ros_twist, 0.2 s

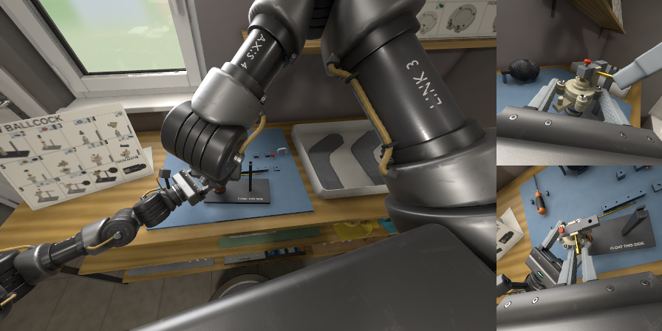R 436 -15 1011, 53 5 -84, -24 -95 -20, 10. L 489 -8 965, 44 -90 -1, -90 -44 3, 72. Base. Head -16 50. Camera 125 -22 1399, 62 -18 -76, -28 -96 0

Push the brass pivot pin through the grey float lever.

right_twist: {linear: {x: 0.004, y: 0.001, z: -0.011}, angular: {x: 0.06, y: -0.19, z: -0.12}}
right_gripper: {position: 0.007}
left_twist: {linear: {x: 0.002, y: 0.003, z: -0.004}, angular: {x: 0.11, y: 0.03, z: -0.08}}
left_gripper: {position: 0.062}
cmd_vel: {linear: {x: 0.000, y: 0.000}, angular: {z: 0.00}}
head: {pan: 0.00, tilt: 0.00}
